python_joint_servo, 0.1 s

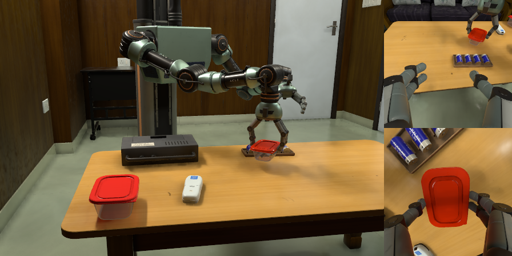R joints 61 -17 39 -8 -101 -8, 662 -70 79, 0 0 -100, 93 36 0, 80, tips 0 -51 146, 12 46 147, -12 46 147. L joints 2 42 121 64 -60 71, 540 236 146, 64 -53 -56, -64 -77 0, 83, tips 0 51 145, 12 -49 147, -12 -49 147. Torso joints 304. Base. Camera 1370 -989 420, -75 62 -24, 64 77 0
right.servo_j([1.069, -0.291, 0.673, -0.144, -1.758, -0.140])
right.gripper.move(0.080)
right.move_thumb(0.000, -0.051, 0.146)
right.move_index(0.012, 0.046, 0.147)
right.move_middle(-0.012, 0.046, 0.147)
left.servo_j([0.027, 0.728, 2.112, 1.113, -1.050, 1.243])
left.gripper.move(0.083)
left.move_thumb(0.000, 0.051, 0.145)
left.move_index(0.012, -0.049, 0.147)
left.move_middle(-0.012, -0.049, 0.147)
torso.move(0.304)
base.move(0.000, 0.000, 0.000)

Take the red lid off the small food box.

right.servo_j([1.070, -0.290, 0.672, -0.143, -1.757, -0.140])
right.gripper.move(0.065)
right.move_thumb(0.000, -0.031, 0.144)
right.move_index(0.012, 0.031, 0.146)
right.move_middle(-0.012, 0.031, 0.146)
left.servo_j([0.027, 0.726, 2.112, 1.111, -1.052, 1.243])
left.gripper.move(0.084)
left.move_thumb(0.000, 0.051, 0.146)
left.move_index(0.012, -0.050, 0.147)
left.move_middle(-0.012, -0.050, 0.147)
base.move(0.002, 0.000, -0.016)
